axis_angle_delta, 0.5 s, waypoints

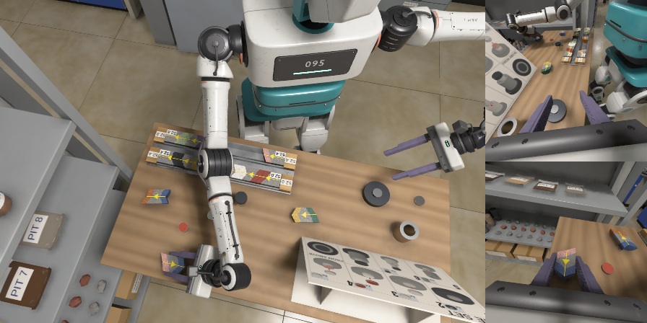R 548 -442 32, -26 -72 -64, -94 33 1, 47. L 349 245 131, 0 -77 -64, -100 -1 0, 68. Base. Camera 670 -229 1032, -39 3 -92, 11 99 -2

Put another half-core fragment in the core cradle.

right position: 0.3 0.4 3.0; rotation: 0.25 -0.38 0.89 0.2; gripper: 3.6
left position: 0.0 0.0 0.0; rotation: 0.03 -0.11 0.99 0.2
base: 0.0 0.0 0.0
